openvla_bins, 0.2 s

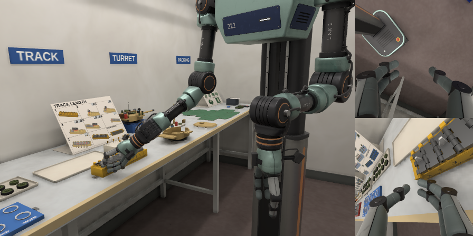R -283 195 1023, -76 63 13, 54 51 66, 14, tips 0 -16 145, 12 15 146, -12 15 147. L 229 212 637, 6 97 22, -6 22 -97, 62, tips 0 40 146, 12 -39 147, -12 -39 147. Base. Camera 441, -3 -98 -20

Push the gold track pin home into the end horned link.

128 128 128 128 128 128 29 128 128 128 128 128 128 128 128 128 128 128 128 128 128 128 124 128 128 128 128 128 128 128 128 128 128 128 128
